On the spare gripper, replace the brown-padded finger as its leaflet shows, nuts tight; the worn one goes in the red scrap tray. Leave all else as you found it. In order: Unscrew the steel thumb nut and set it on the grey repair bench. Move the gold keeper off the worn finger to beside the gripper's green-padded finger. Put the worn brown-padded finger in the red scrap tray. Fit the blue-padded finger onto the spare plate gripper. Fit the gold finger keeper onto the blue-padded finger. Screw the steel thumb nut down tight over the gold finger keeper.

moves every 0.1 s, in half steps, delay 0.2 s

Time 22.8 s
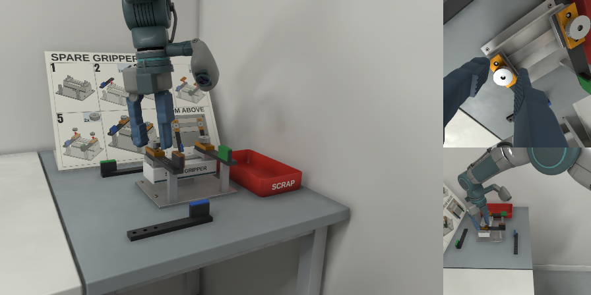C515 R470547416511599495589488456040e454438336

R483496486499612502500
R481498489499614502500
R481498492499614502500
R481496497501612503500
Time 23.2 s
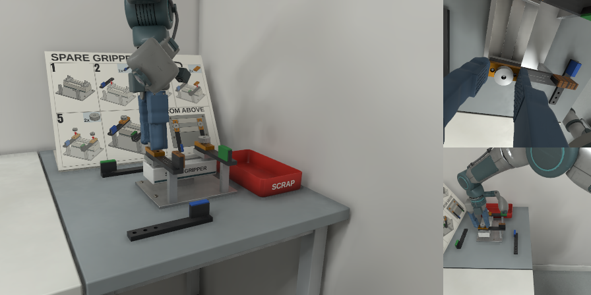C515 R467547414504599489529488405040e455440336

R479496500502612501500
R481496506500612500500
R481496510501612503500
R486498513501612503500
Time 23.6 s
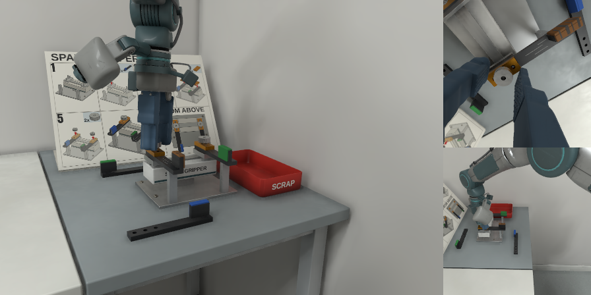C515 R463547414495599490448489415040e456440336

R490496515502612501500
R495496518502612501500
R498496517502612501500
R503496515502612501500
